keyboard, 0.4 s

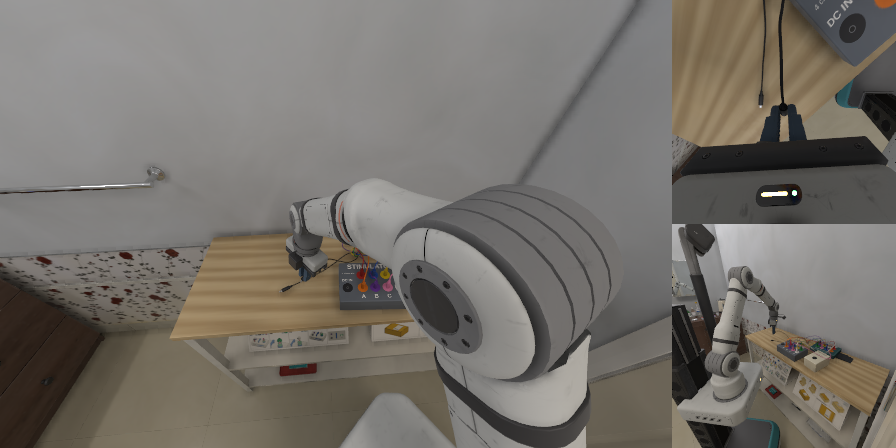R -89 540 365, -14 99 1, 71 11 -70, 10. Base. Head 46 43. Camera 663, 0 68 73, 100 0 0

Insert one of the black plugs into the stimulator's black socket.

> d47 r18 s3 i12 q4 l11 x10
